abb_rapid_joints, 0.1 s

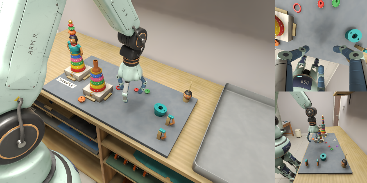R joints 7 19 119 2 35 95, 402 -47 141, 0 1 -100, -23 -97 -1, 74, tips 0 -45 147, 39 23 146, -39 23 146. Torso joints 286. Base. Camera -107 -354 678, 66 35 -67, 52 -85 7
MoveAbsJ [6.8,18.7,119.2,2.2,35.0,94.8], vmax, fine, tool0;
g_MoveTo 74.0;
Set_thumb [0.0,-44.9,146.9];
Set_index [38.7,22.9,146.3];
Set_middle [-39.0,22.7,146.5];
Set_torso [286.2];
Set_base [0.0,0.0,0.0];

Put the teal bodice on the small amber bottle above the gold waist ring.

MoveAbsJ [12.7,25.0,113.3,2.6,34.6,103.3], vmax, fine, tool0;
g_MoveTo 73.9;
Set_thumb [0.0,-44.8,146.1];
Set_index [38.6,22.9,146.3];
Set_middle [-39.2,22.6,146.4];
Set_base [-0.2,0.2,0.0];
